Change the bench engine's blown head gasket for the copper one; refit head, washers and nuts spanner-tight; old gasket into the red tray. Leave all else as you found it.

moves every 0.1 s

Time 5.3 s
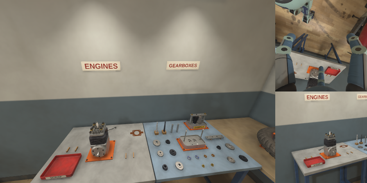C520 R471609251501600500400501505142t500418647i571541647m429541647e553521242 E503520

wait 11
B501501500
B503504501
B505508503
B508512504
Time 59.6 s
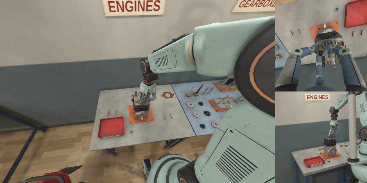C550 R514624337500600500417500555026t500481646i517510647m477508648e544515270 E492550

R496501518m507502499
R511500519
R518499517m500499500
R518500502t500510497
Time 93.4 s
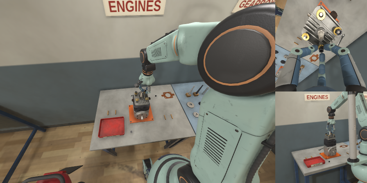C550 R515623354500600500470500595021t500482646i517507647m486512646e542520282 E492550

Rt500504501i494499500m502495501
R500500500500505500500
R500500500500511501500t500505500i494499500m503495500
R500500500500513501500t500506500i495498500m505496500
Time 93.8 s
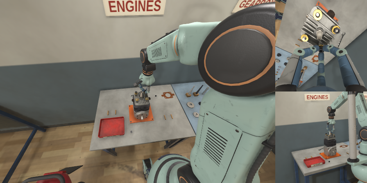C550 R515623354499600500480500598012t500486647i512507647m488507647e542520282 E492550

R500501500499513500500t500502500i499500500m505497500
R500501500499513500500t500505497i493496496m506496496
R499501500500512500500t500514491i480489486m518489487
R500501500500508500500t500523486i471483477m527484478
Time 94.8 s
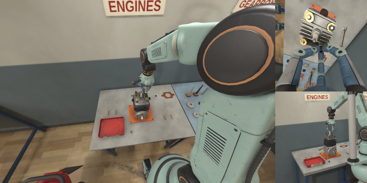C550 R515623354499600499499501600007t500488646i510506646m490506646e542520283 E492550

R500499500500490500500
R500499500500478500500
R500500500500468500500
R500500500500463500500t500519489i476486482m524487482
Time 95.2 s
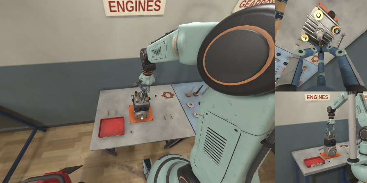C550 R515623354499600499469501595007t500488646i510506646m490506646e542520282 E492550

R500500500500462500500t500521487i473484479m526485479
R500500500500462499500t500523485i470483476m529484476
R500500500500465499500t500524484i469483474m529483475
R500500500500479500500
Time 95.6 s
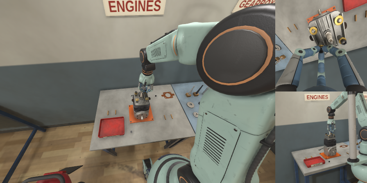C550 R515623354500600499424501565006t500489646i510505646m491506646e541520283 E492550

R500500500500492500500t500524485
Rt500521487i471484477m527484478
Rt500516491i477487484m521487485
R500499500t500515492i478488486m520488486
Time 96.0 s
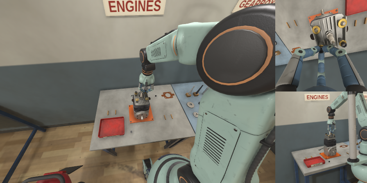C550 R515623354500600499419501559007t500489646i510506646m491506646e541520283 E492550

R500493500t500514493i480489487m518489488
R500485500t500513493i482490488m516490489
R501476501t500512494i483491489m515491490
R505471504i483491490m514491491
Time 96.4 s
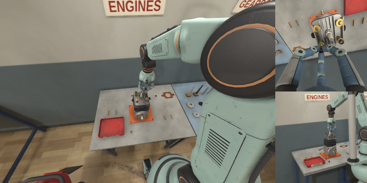C550 R515616354500600499419501559007t500488646i510506647m491506646e542519280 E492550

R516477514t500511494i484491490m514492491
R528487525t500511495i484492491
R534503531t500511494i484491490
R534517531
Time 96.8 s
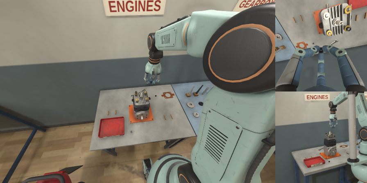C550 R525611363500600498420501559007t500488646i510506647m490506646e545520285 E492550

R529531526t500513493i482491489m516491490
R524540521t500514493i481490488m517490489
R520545517t500515492i480489487m518489488
R517548515
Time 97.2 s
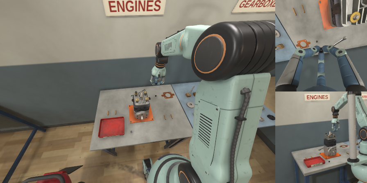C550 R536627373500600498420501559007t500488646i510506647m490506646e547527296 E492550

R515549513
R514548511
R513550511
R512550510
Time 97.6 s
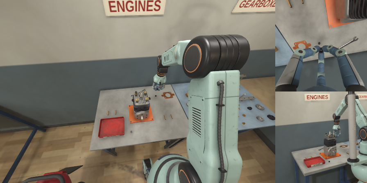C550 R542648379500600498420501559007t500488646i510506647m490506646e548537308 E492550

R509549508
R506546505
R504543503
R502539502
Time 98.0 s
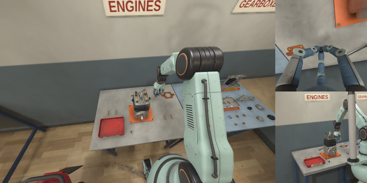C550 R545669381500600498420501559007t500488646i510506647m490506646e549548318 E492550

R501533501
R500530500t501510495i485492491m512493492
R500525499
R500520499
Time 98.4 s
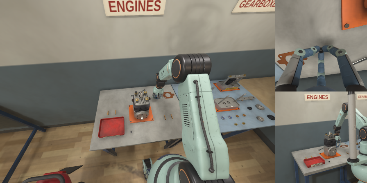C550 R546682382500600499420501559008t500488646i510506647m490506646e549556323 E492550

R500514500
R500510500
R500506500
hold
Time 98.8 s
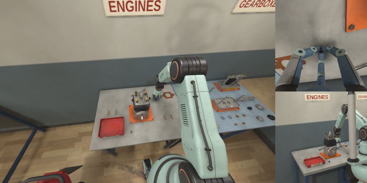C550 R546686382500600499420501559008t500488646i510506646m490506646e548559325 E492550

R500501500t501511494i484491490m515492491
Rt501513493i483490489m517491489
Rt500497499i499500498m500500498
Rt500495499i504502500m496502500
Rt500495499
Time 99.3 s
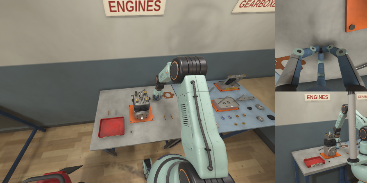C550 R546686382500600499420501559010t500486646i510506646m489506645e548559325 E492550

Rt500494499i504503499m496503499
Rt500497500m496503499
Rt500500501i505503500m495504500
Rt500501502i504502502m498502502
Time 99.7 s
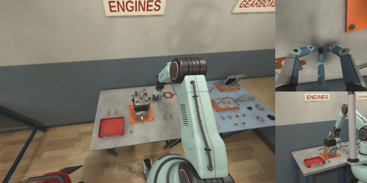C550 R546687381500600499420501559021t500481645i515509645m484510645e548559325 E492550

Rt500501502i502501502m499500502
Rt500502502m501499501
hold
Rm501499500
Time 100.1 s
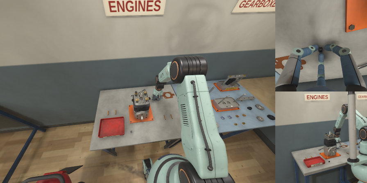C550 R546686382500600499420501559021t500482648i517510647m484510646e548559325 E492550

Rt500501499
Rt500499498
R499500501t500496498
R500491500
R500480500t500499500i499500500
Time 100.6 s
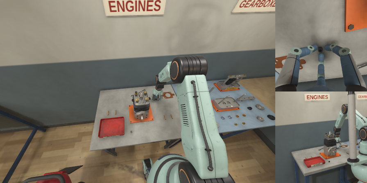C550 R546685381500600499420501559023t500479646i517510647m484509646e548557324 E492550

R500469500500501500500t500501501
R499461500500503500500
R498453498500508500500
R495449497500513500500
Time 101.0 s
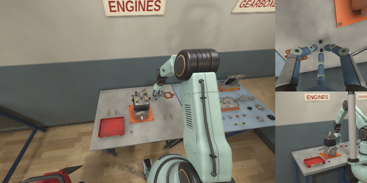C550 R545668381500600499423501564022t500480647i516510646m484509646e549547317 E492550

R491448494500515500500i501500500
R487449492499515500500
R483450490499515501500
R480450489500516501500
